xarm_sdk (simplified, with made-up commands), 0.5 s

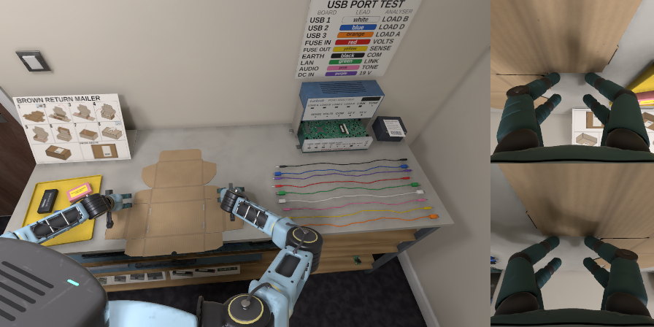R 602 -229 876, 61 0 -79, -1 100 0, 34, tips 19 -25 131, 19 25 131, -19 25 131, -19 -25 131. L 599 222 875, 55 0 -83, -1 100 0, 33, tips 19 25 130, 19 -25 131, -19 -25 131, -19 25 131. Base. Camera 36 -216 1849, 59 -7 -80, -8 -100 3
right.set_servo_cartesian([601.9, -229.4, 876.2, -179.7, 37.7, -179.4])
right.set_gripper_position(256)
right.move_thumb(18.5, -25.3, 131.3)
right.move_index(18.6, 24.5, 131.0)
right.move_middle(-18.6, 25.0, 131.2)
right.move_ring(-18.6, -24.9, 131.2)
left.set_servo_cartesian([599.2, 222.4, 875.1, -179.9, 33.6, -179.4])
left.set_gripper_position(253)
left.move_thumb(19.1, 24.9, 130.5)
left.move_index(18.6, -24.6, 130.9)
left.move_middle(-18.6, -25.0, 131.0)
left.move_ring(-18.6, 24.9, 131.0)
base.move(0.0, 0.0, 0.0)

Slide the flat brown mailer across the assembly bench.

right.set_servo_cartesian([540.6, -230.3, 872.9, -179.7, 26.4, -179.5])
right.set_gripper_position(264)
right.move_thumb(18.6, -25.9, 131.2)
right.move_index(18.6, 25.3, 131.5)
right.move_middle(-18.6, 25.3, 131.5)
right.move_ring(-18.6, -25.3, 131.5)
left.set_servo_cartesian([535.5, 221.9, 871.9, -179.7, 25.8, -179.5])
left.set_gripper_position(268)
left.move_thumb(18.1, 25.8, 131.5)
left.move_index(18.6, -25.0, 131.1)
left.move_middle(-18.6, -25.0, 131.1)
left.move_ring(-18.6, 25.1, 131.1)
base.move(0.1, 0.0, 0.0)
